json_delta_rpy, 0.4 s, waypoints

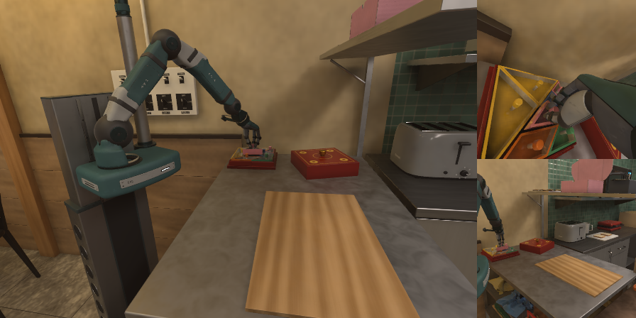R 194 592 98, 2 4 -100, 24 97 4, 7, tips 15 35 124, 21 56 126, 4 56 125. Base. Camera 866 -381 431, -58 74 -32, 79 61 -4

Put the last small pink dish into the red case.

{"arm": {"position": {"x": -0.1, "y": 0.2, "z": -27.2}, "rotation": {"roll": 0.1, "pitch": -0.1, "yaw": 0.1}, "grip": 0.00, "thumb": {"thumb_x": 1.0, "thumb_y": 11.4, "thumb_z": -3.5}, "index": {"index_x": -0.7, "index_y": -7.9, "index_z": -2.8}, "middle": {"middle_x": 0.7, "middle_y": -3.2, "middle_z": -1.5}}}
